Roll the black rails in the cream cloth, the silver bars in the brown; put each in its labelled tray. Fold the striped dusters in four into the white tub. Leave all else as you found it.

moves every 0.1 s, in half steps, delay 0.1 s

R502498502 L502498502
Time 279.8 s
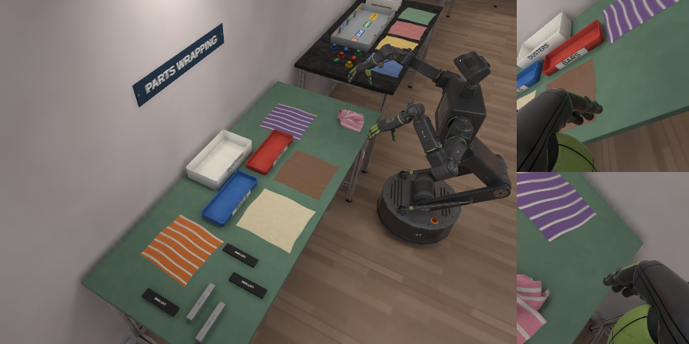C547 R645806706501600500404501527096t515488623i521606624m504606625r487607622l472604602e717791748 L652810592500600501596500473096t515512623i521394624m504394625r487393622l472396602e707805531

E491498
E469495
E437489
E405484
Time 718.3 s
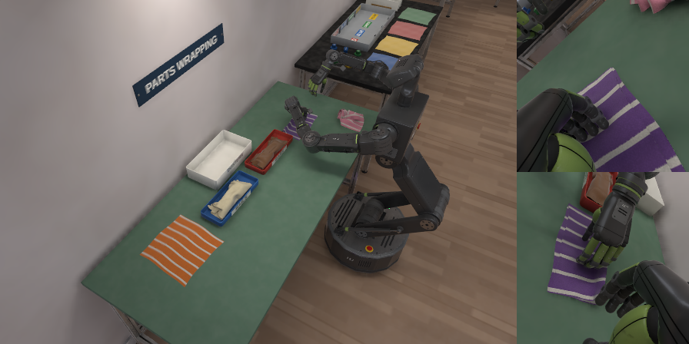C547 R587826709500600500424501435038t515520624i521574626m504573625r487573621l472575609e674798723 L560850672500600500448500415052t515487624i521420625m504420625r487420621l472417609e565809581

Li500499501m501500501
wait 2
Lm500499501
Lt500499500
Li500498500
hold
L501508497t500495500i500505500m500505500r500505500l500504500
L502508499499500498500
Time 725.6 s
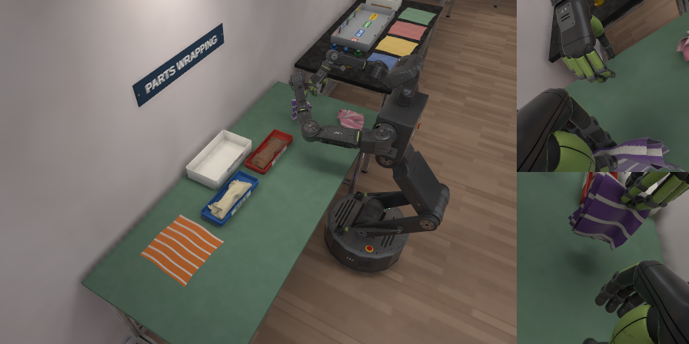C547 R587826709500600500424501435038t515520624i521574626m504573625r487573621l472575609e674798723 L560811670500600500469500405000t513466625i520451625m504451625r487453622l472451610e561790580

L480480468500468500500
L480482468500468500500
L480482468500468500500
L480484468500468500500
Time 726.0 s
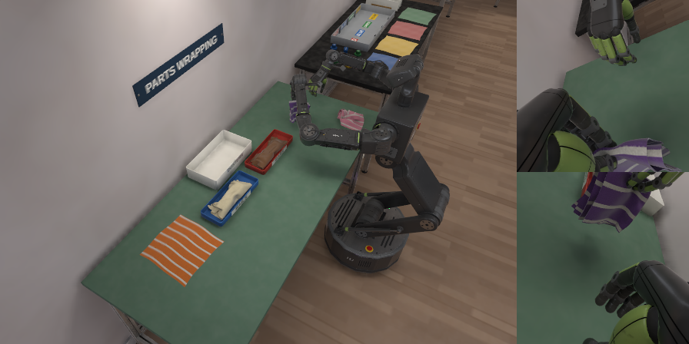C547 R587826709500600500424500435038t515520624i521574626m504573625r487573621l472575609e674798723 L555806663500600500496500400000t513466625i520451625m504451625r487453622l472451610e558788570

L480486468500468500500
L479488466500470500500
L479488466501470502500
L477490467501468502500e496490467
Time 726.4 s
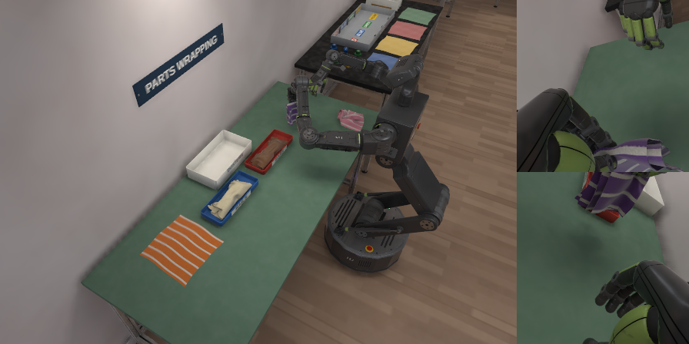C547 R587826709500600500424501435038t515520624i521574626m504573625r487573621l472575609e674798723 L550804657500600500517500401000t513466625i520451625m504451625r487453622l472451610e557788564

L477492467501468502500e497490469
L476492465502468503500e498496471
L476494465502468503500e499496468
L476494465503468501500
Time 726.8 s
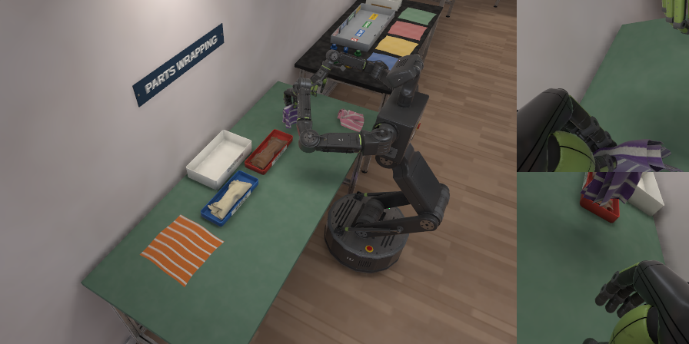C547 R587827709500600500424501435038t515520624i521574626m504573625r487573621l472575609e674798723 L545803650498600502541502409000t512465625i520451625m504451625r487453622l472451610e557786557

L476492465503468501500
L475494466502468503500
L472494466502470503500
L472494466502470503500
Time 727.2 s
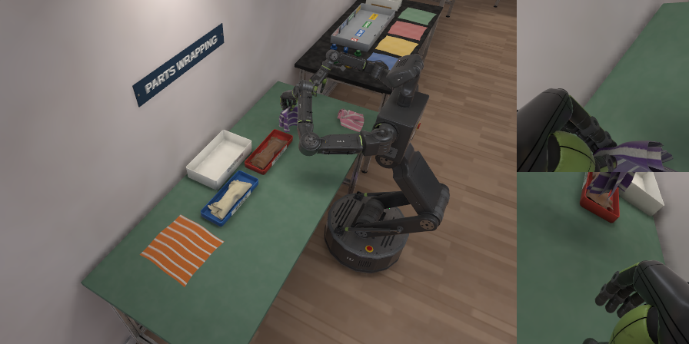C547 R587826709500600500424501435038t515520624i521574626m504573625r487573621l472575609e674798723 L539802642496600503562505422000t512465625i520451625m504451625r487453622l472451610e557785551

L472494466502468503500
L472496466502468503500
L472498466503470501500
L479498473503476501500
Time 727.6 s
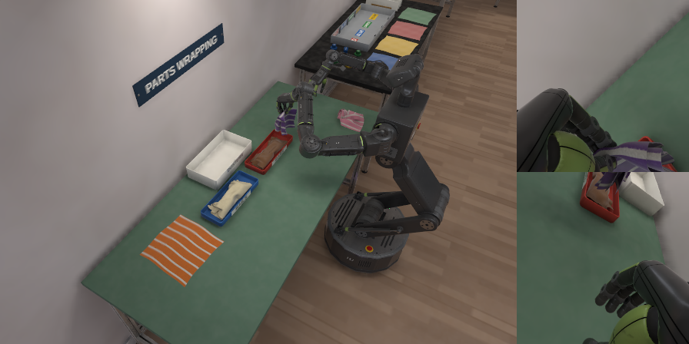C547 R587826709500600500424501435038t515520624i521574626m504573625r487573621l472575609e674798723 L532801635494600504579508439000t512465625i520451625m504451625r487453622l472451610e557785547

L486498481501482502500
L494498490
hold
hold
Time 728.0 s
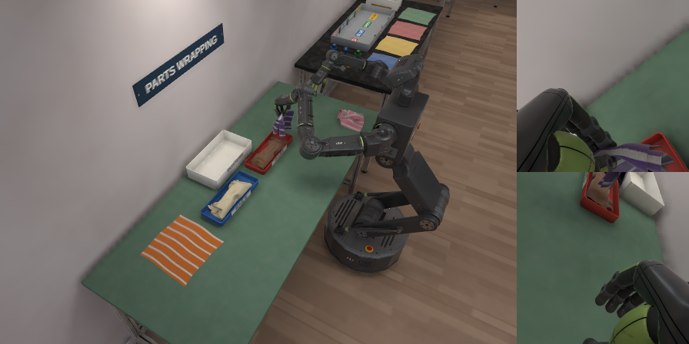C547 R587826709500600500424501435038t515520624i521574626m504573625r487573621l472575609e674798723 L529801632493600505585509448000t512465625i520451625m504451625r487453622l472451610e557785545

hold
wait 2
L503498501
hold
hold
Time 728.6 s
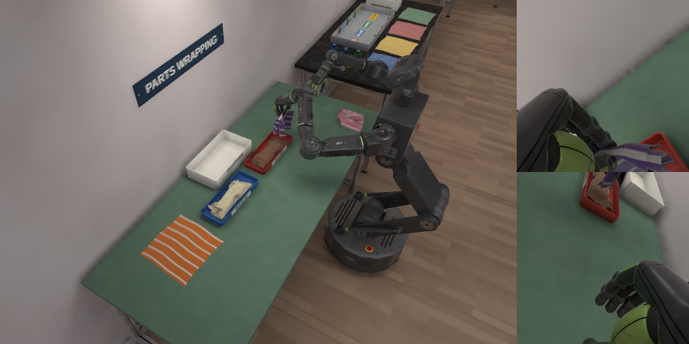C547 R587826709500600500424501435038t515520624i521574626m504573625r487573621l472575609e674798723 L529801632493600504585509447000t512465625i520451625m504451625r487453622l472451610e557785545

hold
B500501500
B500508500
B500520500
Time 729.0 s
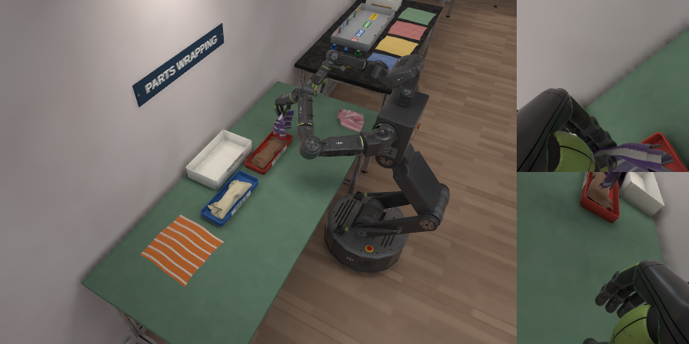C547 R587826709500600500424501435038t515520624i521574626m504573625r487573621l472575609e674798723 L529801632493600504585509447000t512465625i520451625m504451625r487453622l472451610e557785545

B499533500
R494494487 B499544500
B499552501
B500557501
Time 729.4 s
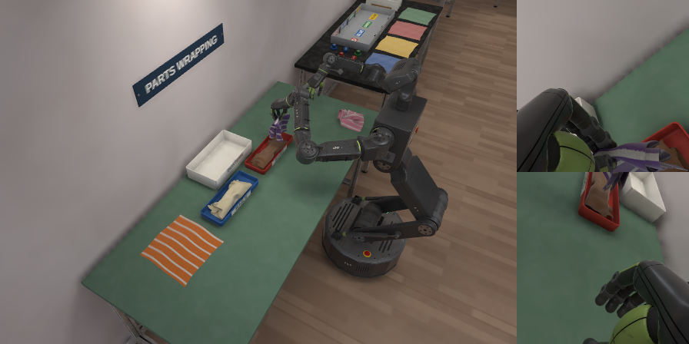C547 R580826698500600500424500435038t515520624i521574626m504573625r487573621l472575609e667798712 L523801621493600504585508448000t512465625i520451625m504451625r487453622l472451610e550785533

B500558500
B499557500
B499552500
B499544500
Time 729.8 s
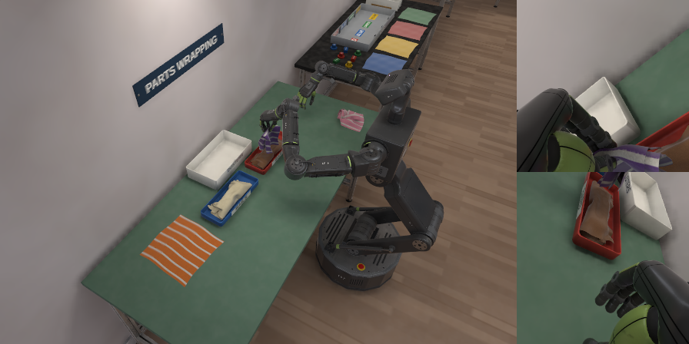C547 R566826675501600500424501435038t515520624i521574626m504573625r487573621l472575609e654798690 L509802599493600504585508448000t512465625i520451625m504451625r487453622l472451610e537785512

B500533500
B500521500
R505500509498500501500 B500509500
hold
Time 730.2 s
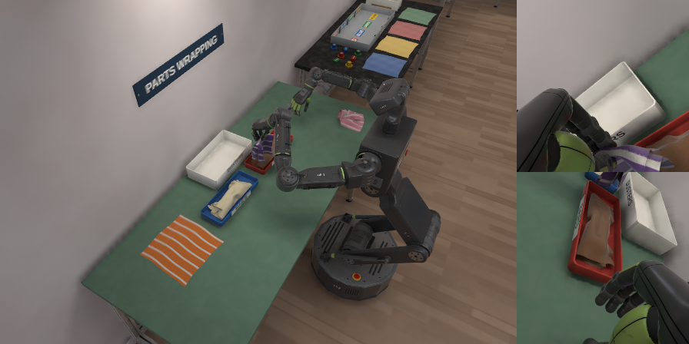C547 R558826661501600501424501435038t515520624i521574626m504573625r487573621l472575609e647798677 L501802584493600505585509448000t512465625i520451625m504451625r487453622l472451610e529784499

hold
hold
hold
hold
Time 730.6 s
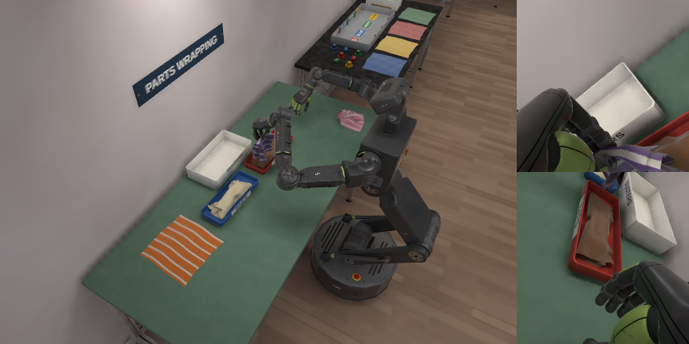C547 R559826663500600500424500435038t515520624i521574626m504573625r487573621l472575609e646798676 L502801586493600504585509447000t512465625i520451625m504451625r487453622l472451610e529785498

hold
hold
hold
hold
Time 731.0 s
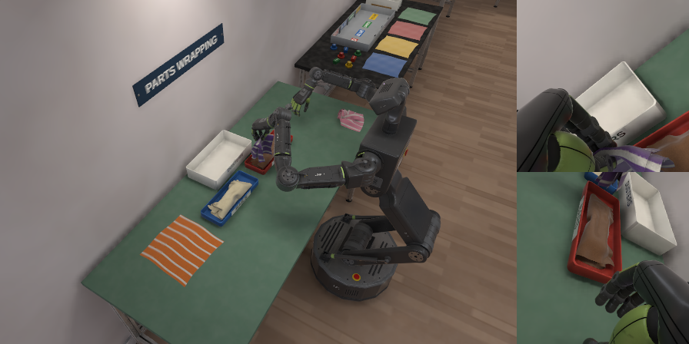C547 R559826662500600500424500435038t515520624i521574626m504573625r487573621l472575609e646798676 L502802585493600504585509448000t512465625i520451625m504451625r487453622l472451610e529785498

hold
hold
hold
hold
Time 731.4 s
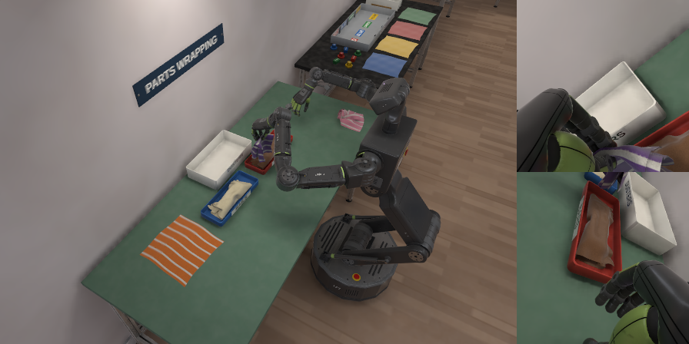C547 R559826662500600500424500435038t515520624i521574626m504573625r487573621l472575609e646798676 L502802585493600504585509448000t512465625i520451625m504451625r487453622l472451610e529785498

hold
hold
hold
hold
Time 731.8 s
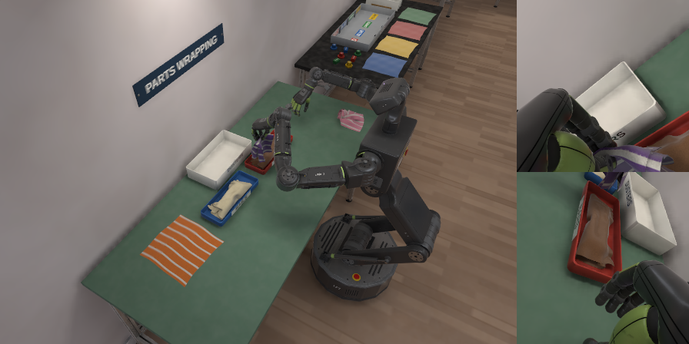C547 R559826662500600500424500435038t515520624i521574626m504573625r487573621l472575609e646798676 L502801585493600504585509448000t512465625i520451625m504451625r487453622l472451610e529785498

L493500504501500502500
L482504509502500503500
L472508515502500503500
L466510521503500505500
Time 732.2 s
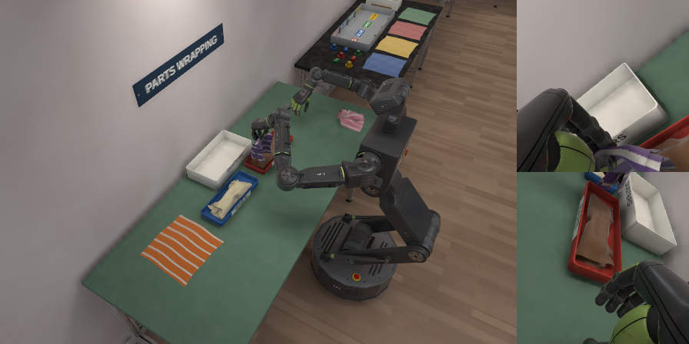C547 R559826662500600500424500435038t515520624i521574626m504573625r487573621l472575609e646798676 L500802586492600505585510448000t512465625i520451625m504451625r487453622l472451610e529785499

L462512523504500507500
L464512522504500507500
L466512521504500507500
L464512522504500507500
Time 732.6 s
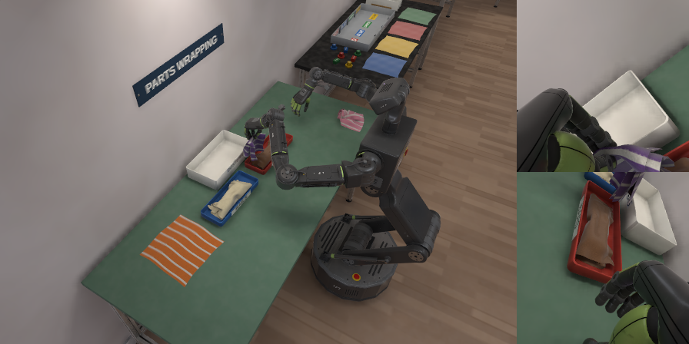C547 R559826662500600500424500435038t515520624i521574626m504573625r487573621l472575609e646798676 L491805592488599507584514448000t512465625i520451625m504451625r487453622l472451610e529787503

L463514520503498505500
L464516522503500505500
L464516522503500505500
L466518521503500505500
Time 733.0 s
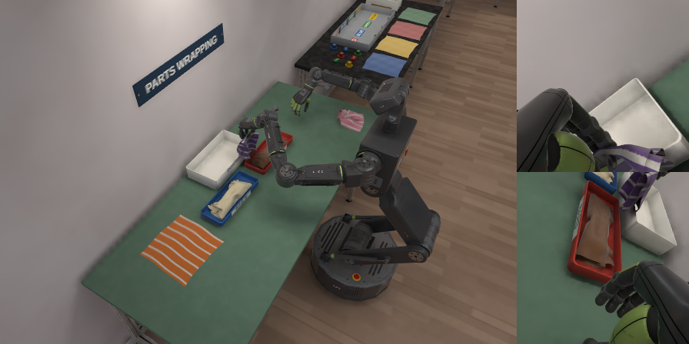C547 R559826662500600500424500435038t515520624i521574626m504573625r487573621l472575609e646798676 L482808597484598509584518448000t512465625i520451625m504451625r487453622l472451610e529789508

L465518519503500505500
L468520520503500505500e502502522
L469524519505500504500
L471526518505500504500
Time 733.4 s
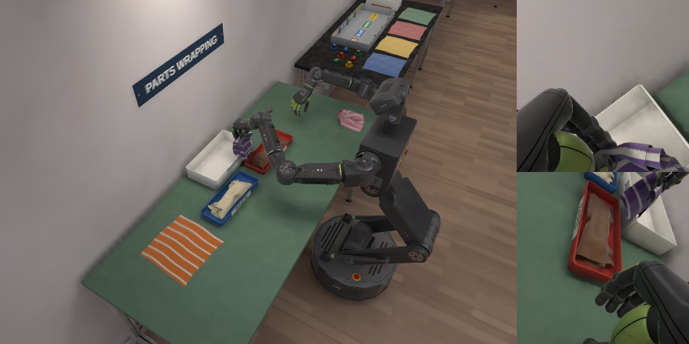C547 R559826662500600500424500435038t515520624i521574626m504573625r487573621l472575609e646798676 L473814603481597511583522449000t512465625i520451625m504451625r487453622l472451610e529791514

L473530514503500505500
L475530513504500507500
L480526510
L490518506502500503500
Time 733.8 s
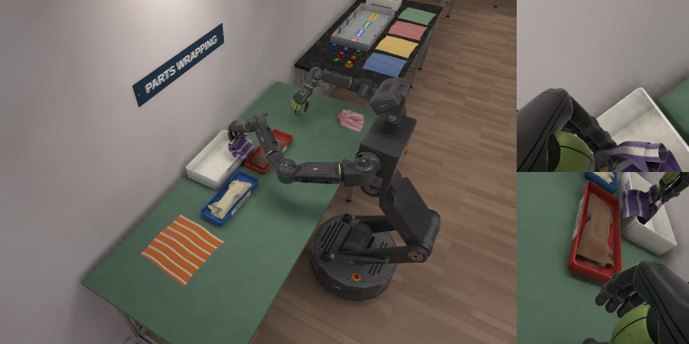C547 R559826662500600500424500435038t515520624i521574626m504573625r487573621l472575609e646798676 L468820606478597514582526449000t512465625i520451625m504451625r487453622l472451610e530793517

L497508502
hold
hold
hold
hold
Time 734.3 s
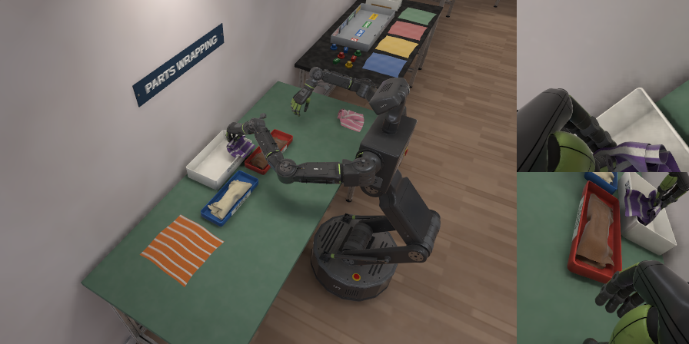C547 R559826662500600500424500435038t515520624i521574626m504573625r487573621l472575609e647798676 L466823607477596515582528449000t512465625i520451625m504451625r487453622l472451610e530795518

L501496497
L500496496
hold
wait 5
L497502502
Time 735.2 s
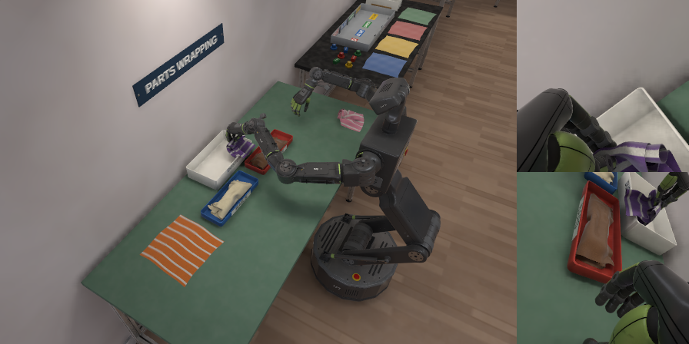C547 R559826662500600500424500435038t515520624i521574626m504573625r487573621l472575609e647798676 L466823607477596515582528449000t512465625i520451625m504451625r487453622l472451610e530795518

L490508506501498502500
L485514509502498503500
L481518511502500503500
L480520512502500503500
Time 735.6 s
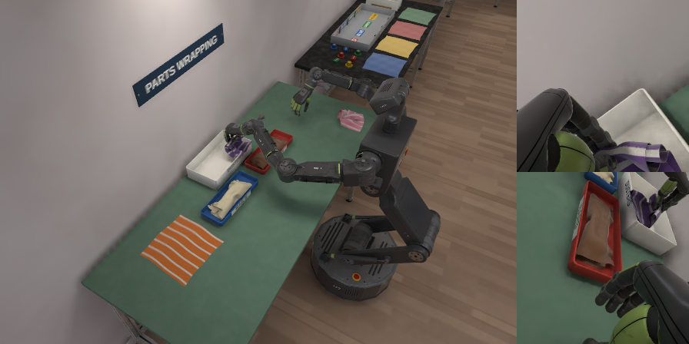C547 R559826662500600500424500435038t515520624i521574626m504573625r487573621l472575609e646798676 L463825609475596515582529450000t512465625i520451625m504451625r487453622l472451610e531796521

L481520511503500505500
L482522509
L482522509502500503500
L485522509502500503500
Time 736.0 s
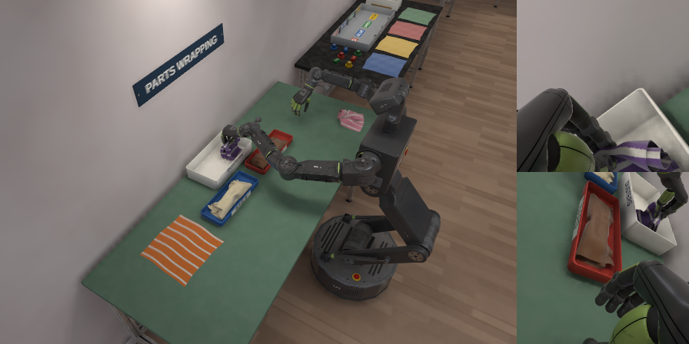C547 R559826662500600500424500435038t515520624i521574626m504573625r487573621l472575609e646798676 L458830612473595516581532451000t512465625i520451625m504451625r487453622l472451610e532798526

L486524508502500503500
L487528506502500503500
L488528507502500503500
L491520505502500503500
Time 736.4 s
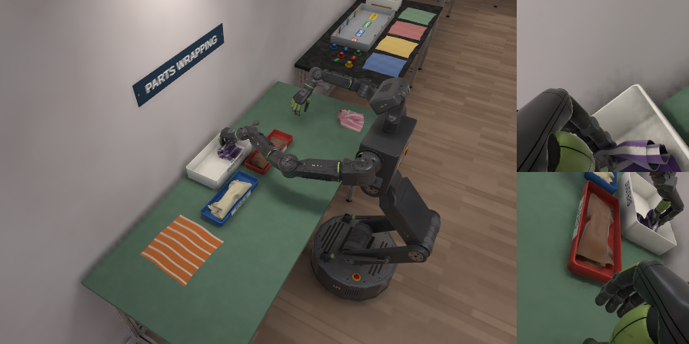C547 R559826662500600500424500435038t515520624i521574626m504573625r487573621l472575609e647798676 L454837614471594518580534451000t512465625i520451625m504451625r487453622l472451610e534800531

L496512500
L499506498
hold
hold
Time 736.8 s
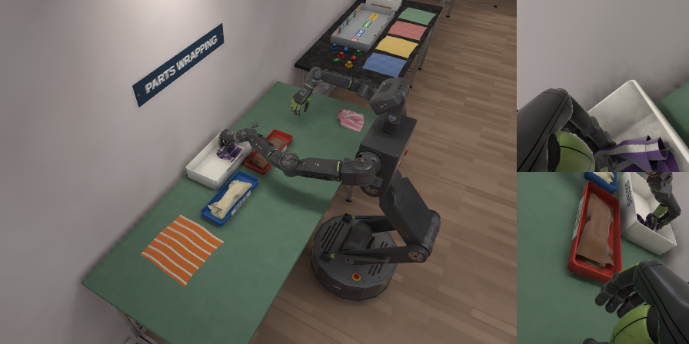C547 R559826662500600500424500435038t515520624i521574626m504573625r487573621l472575609e647798676 L453840615470594518580535451000t512465625i520451625m504451625r487453622l472451610e535801534

hold
L501500497
L501504497
L501510497
L500512496501500502500
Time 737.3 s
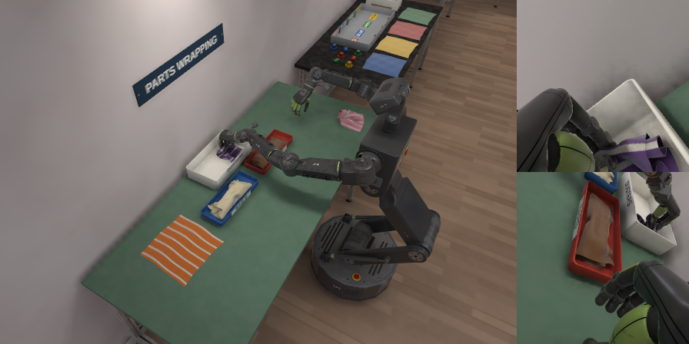C547 R559826662500600500424500435038t515520624i521574626m504573625r487573621l472575609e647798676 L453841615470594518580535451000t512465625i520451625m504451625r487453622l472451610e536801535

L501510497
L501506497
hold
hold
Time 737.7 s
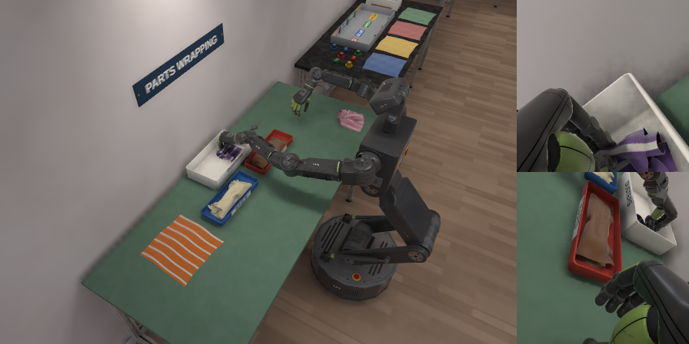C547 R559826662500600500424500435038t515520624i521574626m504573625r487573621l472575609e647798676 L452843615469593519579536451000t512465625i520451625m504451625r487453622l472451610e536802535

hold
hold
hold
L505496497
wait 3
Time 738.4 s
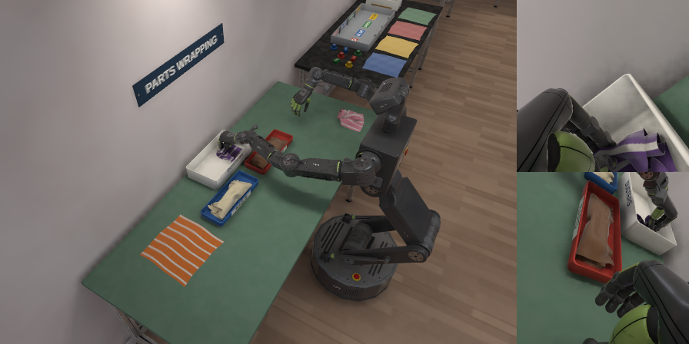C547 R559826662500600500424500435038t515520624i521574626m504573625r487573621l472575609e647798676 L452843615469593519579536451000t512465625i520451625m504451625r487453622l472451610e536802535

L502500496t505481494i500508497m501502498r500498500l500498500
Lt504494497i501496500m500492500r499488501l499491501
L501500497502498499500t503508499i501483502m500481501r498476502l499480501
Lt502513500i500479501m500485500r499478500l500478500
L503498498t501516500i499479499m500484500r501486499l501487499
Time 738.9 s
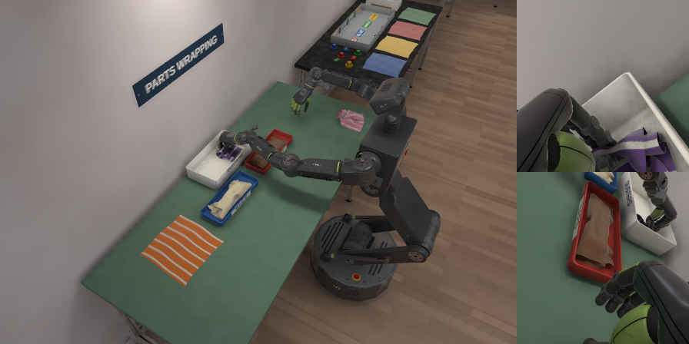C547 R559826662500600500424500435038t515520624i521574626m504573625r487573621l472575609e647798676 L452843615469593519580536452010t515467624i521443627m504439626r486437623l471438611e536803535

Lt500509500i500488498m500492499l502493499
L502498496i500495499m500495500l501496499
Lr501499500
L502496499
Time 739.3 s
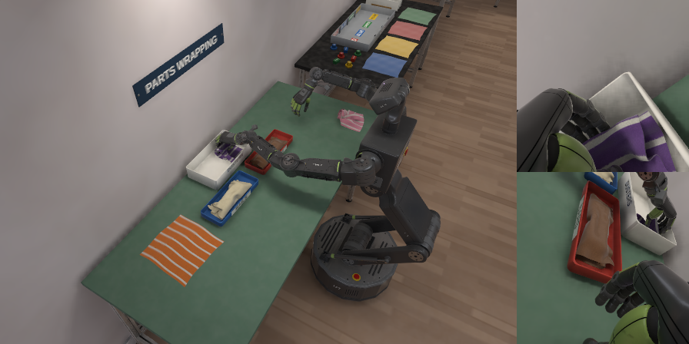C547 R559826662500600500424500435038t515520624i521574626m504573625r487573621l472575609e647798676 L452843615469593519580536452036t515479624i521428625m504428625r487428622l473427610e536803535

Lt500499500i500501500
L501496497
L501494497
hold
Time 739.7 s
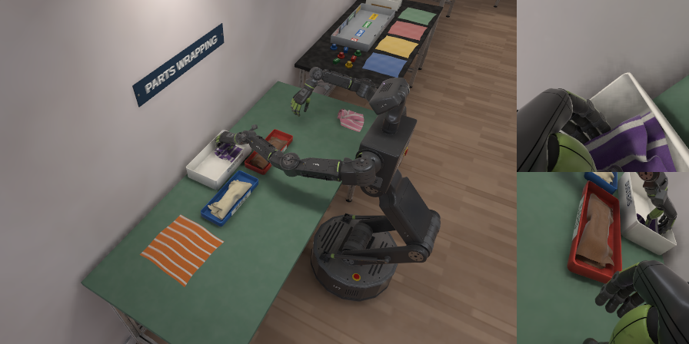C547 R559826662500600500424500435038t515520624i521574626m504573625r487573621l472575609e647798676 L452843615469593519580536452035t515479624i521428625m504428625r488428622l473425609e536802536

L501494497
hold
hold
hold
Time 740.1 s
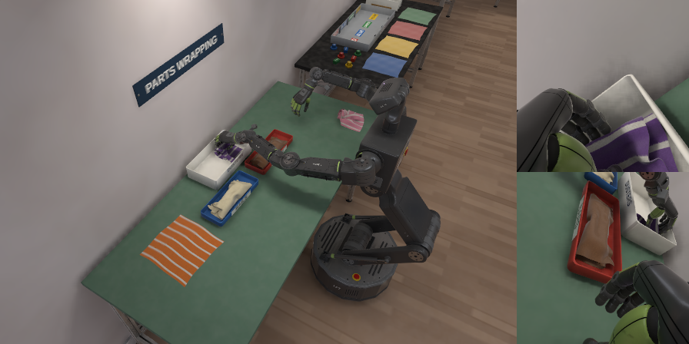C547 R559826662500600500424500435038t515520624i521574626m504573625r487573621l472575609e647798676 L452843615469593519580536452035t515478624i521428625m504428625r488428622l472425609e537802536

L505486497
L505472497500502500500
L504456495
L506450494
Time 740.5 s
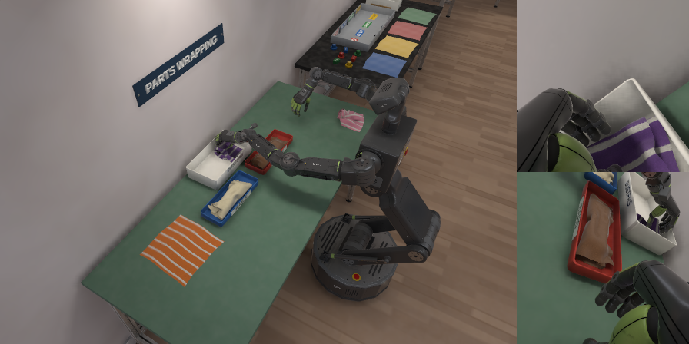C547 R559826662500600500424500435038t515520624i521574626m504573625r487573621l472575609e647798676 L452840615469593519580536452035t515478624i521428625m504428625r488428622l472425609e536801535

L507448493499500498500
L507450493498500497500e493472497
L511450491496500493500e495468499
L515452486495500491500e494472494
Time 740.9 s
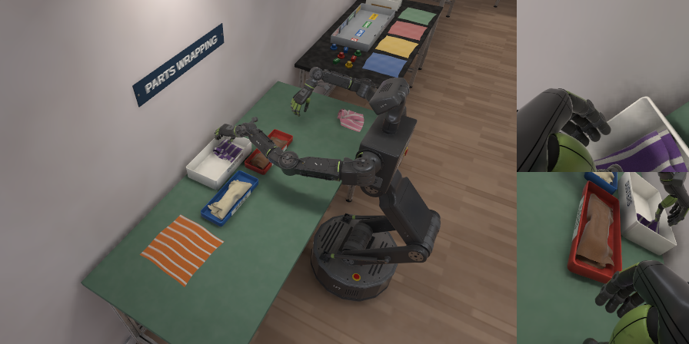C547 R559826662500600500424500435038t515520624i521574626m504573625r487573621l472575609e647798676 L453828614471594518580534451035t515478624i521428625m504428625r488428622l472425609e534795532

L519454481495500491500e493476488
L523456477494502490500e492476484
L526454473494500490500
L528460473495500491500
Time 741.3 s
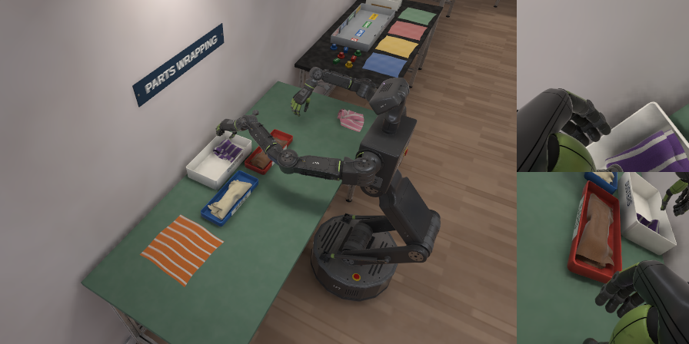C547 R559826662500600500424500435038t515520624i521574626m504573625r487573621l472575609e647798676 L457820611477596514582527449035t515478624i521428625m504428625r488428622l472425609e532791529

L523470477496500493500
L517480482497500495500
L510488489
L504494495
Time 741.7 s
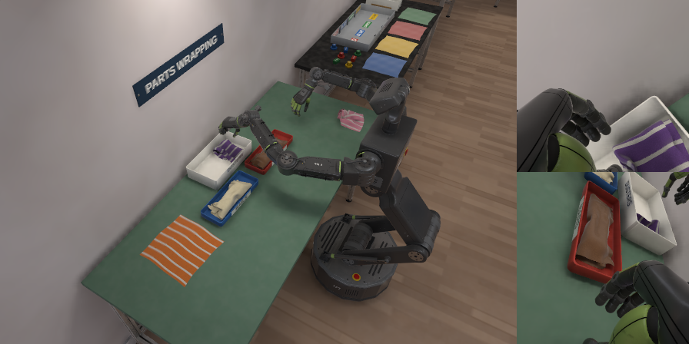C547 R559826662500600500424500435038t515520624i521574626m504573625r487573621l472575609e647798676 L462813606482598511583521449035t515478624i521428625m504428625r488428622l472425609e531788524

hold
hold
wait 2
B498495500
B494487500
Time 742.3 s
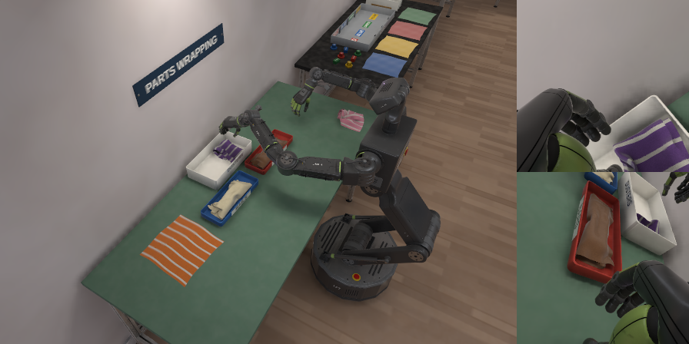C547 R559826662500600500424500435038t515520624i521574626m504573625r487573621l472575609e647798676 L462813606482598511583521449035t515478624i521428625m504428625r488428622l472425609e531788523

B490477500
B486468500
B483460500
B480454500
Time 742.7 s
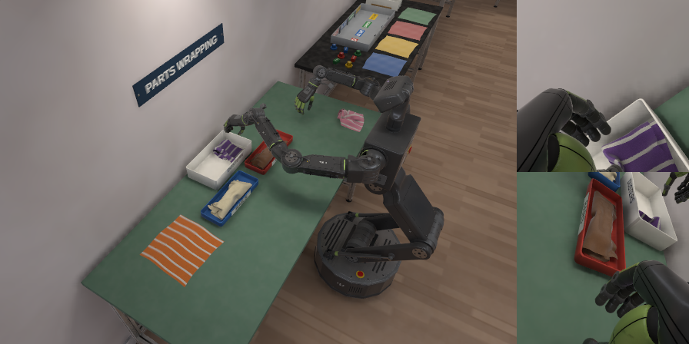C547 R567826667501600500424501435038t515520624i521574626m504573625r487573621l472575609e655798682 L470813611482598511583521449035t515478624i521428625m504428625r488428622l472425609e539788529

B478448500
B476444500
B474441500
B473439500
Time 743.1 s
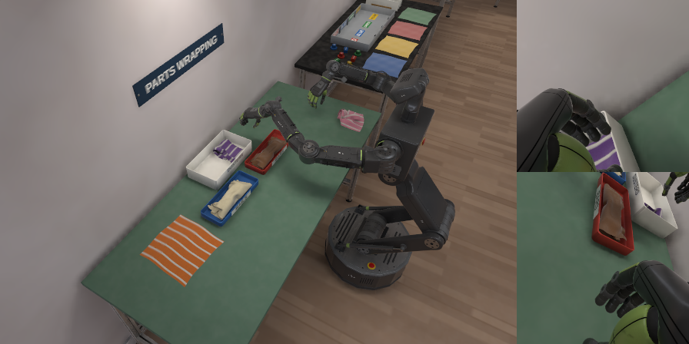C547 R587826682500600500424500435038t515520624i521574626m504573625r487573621l472575609e675798696 L490813626482598511583521449035t515478624i521428625m504428625r488428622l472425609e559788543

B473439500
B474440500
B476443500
B477447500
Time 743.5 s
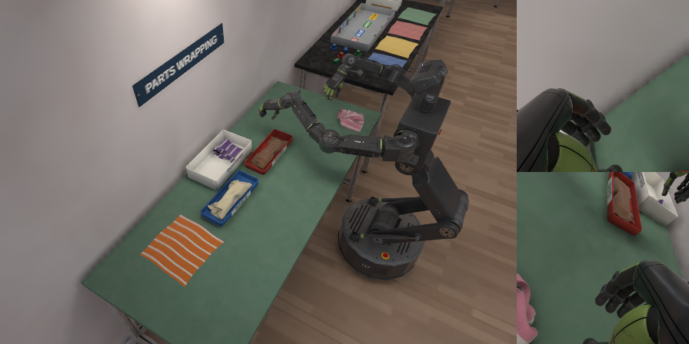C547 R611826699500600500424500435038t515520624i521574626m504573625r487573621l472575609e699798713 L515813643482598511583521449035t515478624i521428625m504428625r488428622l472425609e583788560

B479453499
B483460500
B486468500
B489476500
